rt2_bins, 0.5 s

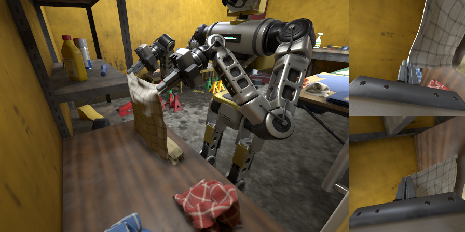R 481 -174 1114, 87 3 -50, -50 -2 -87, 2. L 474 95 1116, 87 -7 -49, -50 -2 -87, 2. Base. Camera 686 518 1269, -45 -76 -46, -85 52 -2

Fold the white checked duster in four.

0 128 128 128 128 128 128 254 127 130 127 128 129 129 248 128 128 128
